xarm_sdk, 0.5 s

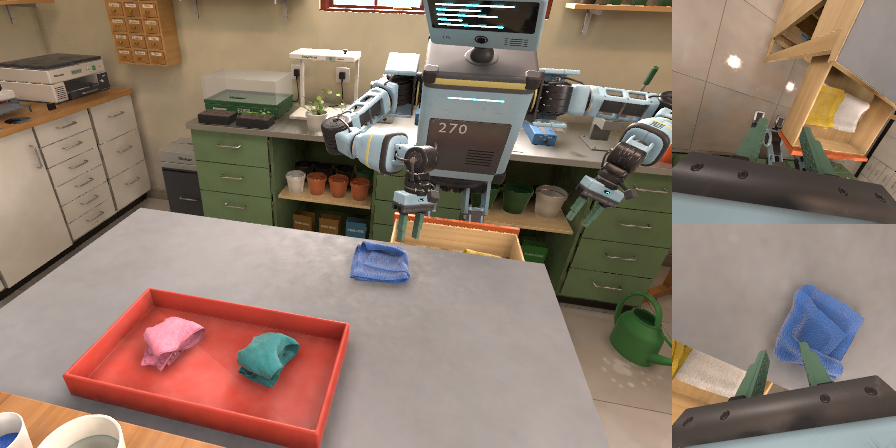R 557 -151 886, 22 -4 -98, 67 -72 18, 43. L 335 339 883, 13 -35 -93, 16 -92 36, 46. Base. Camera 1543 -146 1476, -85 -18 -50, -22 98 2
right.set_servo_cartesian([557.3, -151.3, 886.0, 169.5, -7.3, 44.6])
right.set_gripper_position(331)
left.set_servo_cartesian([334.5, 338.6, 883.5, 158.7, -3.5, 11.0])
left.set_gripper_position(354)
base.move(0.0, 0.0, 0.0)

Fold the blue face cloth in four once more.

right.set_servo_cartesian([546.9, -161.4, 843.1, 168.9, -4.7, 48.4])
right.set_gripper_position(332)
left.set_servo_cartesian([334.9, 338.6, 884.2, 158.6, -3.5, 11.0])
base.move(0.0, -0.1, 0.0)
